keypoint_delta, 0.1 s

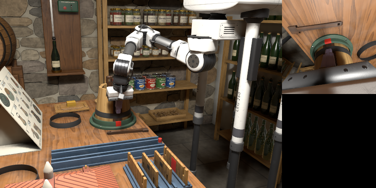R -98 412 1109, -11 95 29, -94 0 -34, 0. Base. Camera 502, 0 29 96, 100 -2 0

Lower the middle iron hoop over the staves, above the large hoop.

R500497500500500500500500500 B500500500
